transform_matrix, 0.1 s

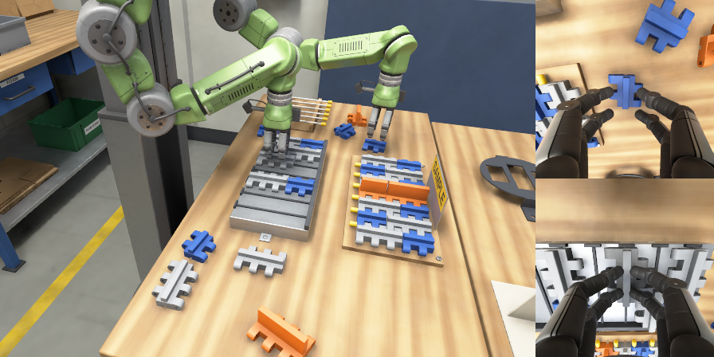R 282 -65 915, 0 2 -100, -3 100 2, 7, tips 19 -8 146, 18 15 145, -18 14 146, -18 -9 146. L 545 149 910, 0 0 -100, 17 99 0, 31, tips 19 24 146, 18 -23 147, -18 -24 147, -18 24 147. Base. Camera 437 -896 1434, -17 80 -58, 97 23 3
right matrix: -1.000 -0.025 -0.002 0.282 -0.025 1.000 0.019 -0.065 0.002 0.019 -1.000 0.915; gripper: 0.007; thumb: 0.019 -0.008 0.146; index: 0.018 0.015 0.145; middle: -0.018 0.014 0.146; ring: -0.018 -0.009 0.146
left matrix: -0.985 0.171 0.001 0.545 0.171 0.985 0.000 0.149 -0.001 0.000 -1.000 0.910; gripper: 0.031; thumb: 0.019 0.024 0.146; index: 0.018 -0.023 0.147; middle: -0.018 -0.024 0.147; ring: -0.018 0.024 0.147
base: 0.000 0.000 0.000

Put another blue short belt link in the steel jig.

right matrix: -1.000 -0.025 -0.004 0.281 -0.026 0.999 0.019 -0.065 0.004 0.019 -1.000 0.915; gripper: 0.000; thumb: 0.019 -0.002 0.143; index: 0.018 0.006 0.142; middle: -0.018 0.001 0.141; ring: -0.018 0.002 0.141
left matrix: -0.985 0.171 0.000 0.544 0.171 0.985 0.000 0.150 0.000 0.000 -1.000 0.902; gripper: 0.028; thumb: 0.019 0.022 0.146; index: 0.018 -0.020 0.147; middle: -0.018 -0.021 0.147; ring: -0.018 0.021 0.147
